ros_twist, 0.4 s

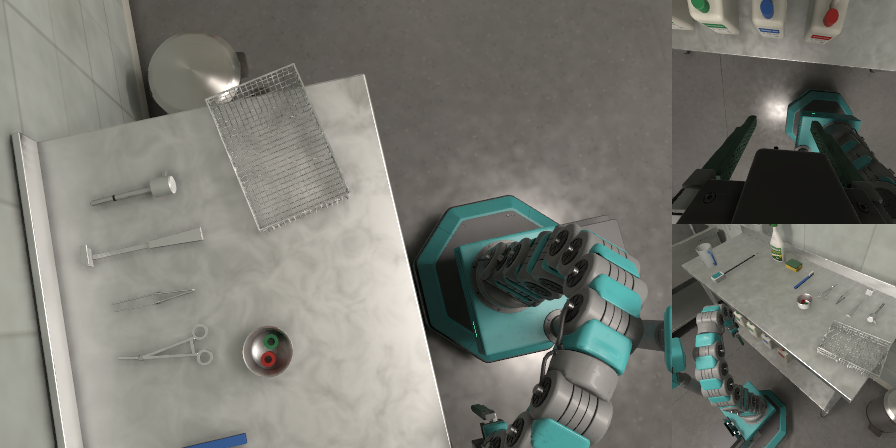R 261 276 719, 0 0 -100, 0 -100 0, 80. Camera 475 -8 1924, -2 -14 -99, -98 21 -1

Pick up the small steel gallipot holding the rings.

twist: {linear: {x: 0.003, y: -0.014, z: 0.052}, angular: {x: 0.07, y: -0.06, z: 0.04}}
gripper: {position: 0.040}
